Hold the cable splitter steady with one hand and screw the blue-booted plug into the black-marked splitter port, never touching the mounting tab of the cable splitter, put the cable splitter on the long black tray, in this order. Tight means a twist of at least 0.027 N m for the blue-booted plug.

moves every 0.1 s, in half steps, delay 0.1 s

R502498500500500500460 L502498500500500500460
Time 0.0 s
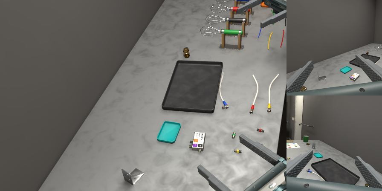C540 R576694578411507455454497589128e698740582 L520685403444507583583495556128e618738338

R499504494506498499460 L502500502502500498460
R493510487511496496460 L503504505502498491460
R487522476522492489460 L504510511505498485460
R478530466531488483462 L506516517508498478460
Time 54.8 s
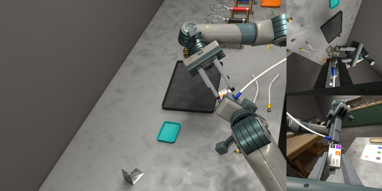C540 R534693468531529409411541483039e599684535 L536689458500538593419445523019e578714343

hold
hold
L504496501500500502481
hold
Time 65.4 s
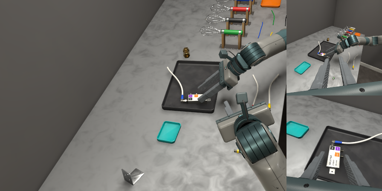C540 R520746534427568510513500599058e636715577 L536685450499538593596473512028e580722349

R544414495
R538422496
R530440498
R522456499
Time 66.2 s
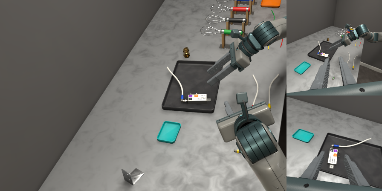C540 R529727533427568510513500599058e636708582 L536685450499538593596473512028e580722349

hold
hold
hold
R500498500
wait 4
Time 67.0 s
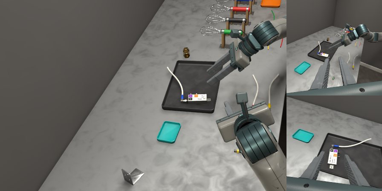C540 R529727533427568510513500599058e636708582 L536685450499538593596473512028e580722349

hold
hold
hold
hold
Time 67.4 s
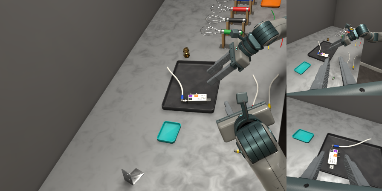C540 R529727533427568510513500599058e636708582 L536685450499538593596473512028e580722349

hold
hold
hold
hold
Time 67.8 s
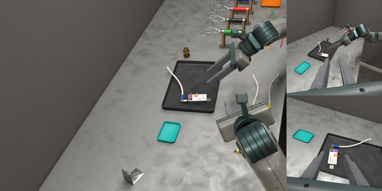C540 R529727533427568510513500599058e636708582 L536685450499538593596473512028e580722349

done
